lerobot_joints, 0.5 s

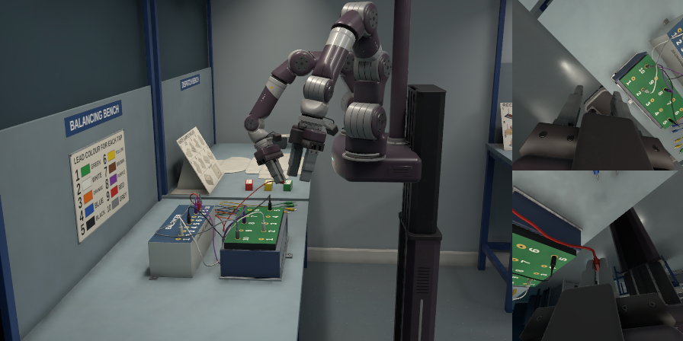R joints -9 17 60 72 -154 -58 -155, 332 -61 189, -43 30 -85, -58 -82 1, 10. L joints 58 -12 33 117 13 29 -34, 243 446 339, 22 14 -97, 58 -82 1, 50. Torso joints 867. Base. Camera 188 1836 696, 12 -96 -24, -99 -12 -2
{"right_j1.pos": -9.0, "right_j2.pos": 16.9, "right_j3.pos": 60.5, "right_j4.pos": 72.1, "right_j5.pos": -154.4, "right_j6.pos": -57.7, "right_j7.pos": -154.8, "right_grip.pos": 11, "left_j1.pos": 58.3, "left_j2.pos": -12.0, "left_j3.pos": 32.7, "left_j4.pos": 117.1, "left_j5.pos": 12.9, "left_j6.pos": 29.5, "left_j7.pos": -33.5, "left_grip.pos": 53, "t1.pos": 867.1, "forward.pos": 0.0, "left.pos": 0.0, "turn_left.pos": 0.0}

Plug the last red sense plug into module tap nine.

{"right_j1.pos": -8.9, "right_j2.pos": 17.0, "right_j3.pos": 60.4, "right_j4.pos": 72.0, "right_j5.pos": -154.4, "right_j6.pos": -57.8, "right_j7.pos": -154.9, "right_grip.pos": 0, "left_j1.pos": 58.2, "left_j2.pos": -12.1, "left_j3.pos": 32.6, "left_j4.pos": 117.1, "left_j5.pos": 12.8, "left_j6.pos": 29.4, "left_j7.pos": -33.2, "left_grip.pos": 53, "t1.pos": 867.1, "forward.pos": -32.3, "left.pos": 11.2, "turn_left.pos": 0.1}
